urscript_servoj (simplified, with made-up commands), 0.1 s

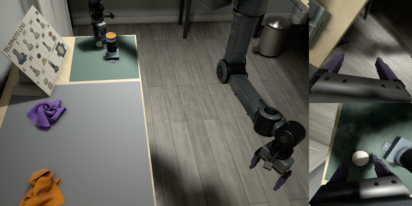R joints 56 72 -111 80 -36 -2 87, 313 -549 42, 0 1 -100, -21 98 1, 71. L joints 2 -2 73 102 27 -97 87, 152 622 127, 12 4 -99, 12 -99 -3, 94. Torso joints 600. Base. Camera 773 876 1008, -36 -60 -71, -87 49 4
right: servoj([0.9795, 1.2494, -1.9316, 1.3965, -0.6335, -0.0297, 1.5255])
right: rq_move(63)
left: servoj([0.0368, -0.0336, 1.2779, 1.7730, 0.4682, -1.6909, 1.5198])
left: rq_move(0)
set_torso([0.600])
set_base([0.000, 0.000, 0.0000])

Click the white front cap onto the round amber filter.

right: servoj([0.9694, 1.2405, -1.9310, 1.3861, -0.6226, -0.0300, 1.5273])
